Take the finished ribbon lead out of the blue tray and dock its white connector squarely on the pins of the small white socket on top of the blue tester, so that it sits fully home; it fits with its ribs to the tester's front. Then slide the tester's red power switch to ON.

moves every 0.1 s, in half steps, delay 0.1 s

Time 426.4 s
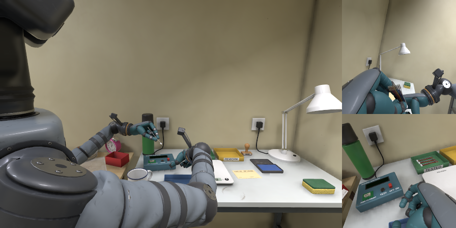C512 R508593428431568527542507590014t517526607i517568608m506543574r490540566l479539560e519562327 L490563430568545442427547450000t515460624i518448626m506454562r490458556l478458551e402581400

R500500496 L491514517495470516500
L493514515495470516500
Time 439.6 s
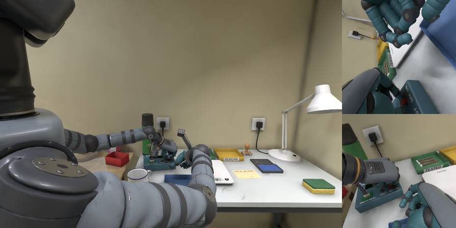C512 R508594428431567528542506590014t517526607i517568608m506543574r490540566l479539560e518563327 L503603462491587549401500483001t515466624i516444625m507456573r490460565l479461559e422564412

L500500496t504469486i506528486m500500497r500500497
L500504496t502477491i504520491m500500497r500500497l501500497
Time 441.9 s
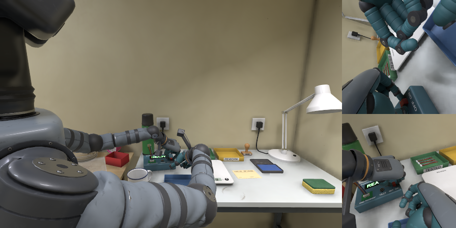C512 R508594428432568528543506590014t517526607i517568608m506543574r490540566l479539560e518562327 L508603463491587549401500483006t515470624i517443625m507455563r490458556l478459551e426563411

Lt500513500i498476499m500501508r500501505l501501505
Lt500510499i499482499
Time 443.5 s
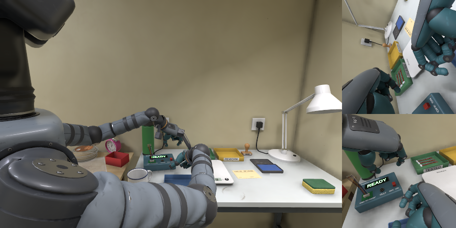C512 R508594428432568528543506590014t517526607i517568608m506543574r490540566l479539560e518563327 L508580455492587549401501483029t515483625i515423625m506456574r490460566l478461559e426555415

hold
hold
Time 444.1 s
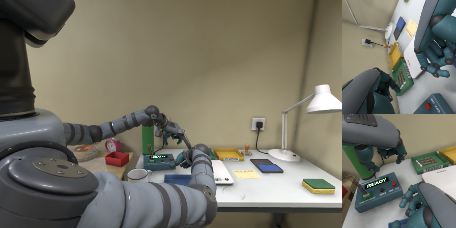C512 R508594428432568528543506590014t517526607i517568608m506543574r490540566l479539560e518563327 L508578454492587549401500483029t515483625i515423625m506456574r490460566l478461559e426555415

L500500498
hold
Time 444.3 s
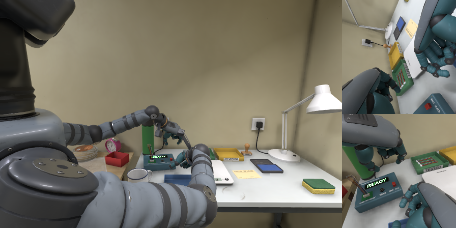C512 R508594428432568528543506590014t517526607i517568608m506543574r490540566l479539560e518563327 L508578454492587549401500483029t515483625i515423625m506456574r490460566l478461559e426555415

L500500496
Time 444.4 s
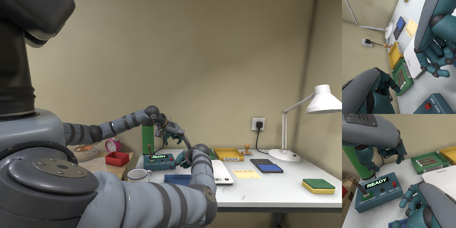C512 R508594428432568528543506590014t517526607i517568608m506543574r490540566l479539560e518563327 L508578454492587549401500483029t515483625i515423625m506456574r490460566l478461559e426555415

hold
hold
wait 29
done
